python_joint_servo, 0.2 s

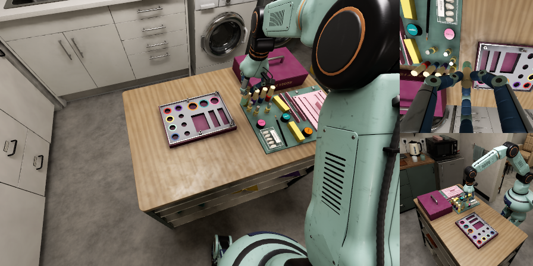R joints -10 35 81 -1 59 -79, 568 101 178, 0 0 -100, 1 100 0, 16, tips 0 -15 146, 14 8 146, -14 8 146. Torso joints 313. Base. Head 7 59. Camera 37 218 701, 52 6 -85, 12 -99 0
arm.servo_j([-0.178, 0.617, 1.409, -0.020, 1.029, -1.376])
arm.gripper.move(0.016)
arm.move_thumb(0.000, -0.015, 0.146)
arm.move_index(0.014, 0.008, 0.146)
arm.move_middle(-0.014, 0.008, 0.146)
torso.move(0.313)
base.move(0.000, 0.000, 0.000)
head.move(0.124, 1.024)

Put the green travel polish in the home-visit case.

arm.servo_j([-0.271, 0.602, 1.444, -0.030, 1.012, -1.270])
arm.gripper.move(0.001)
arm.move_thumb(0.000, -0.005, 0.141)
arm.move_index(0.002, 0.002, 0.140)
arm.move_middle(-0.002, 0.000, 0.139)
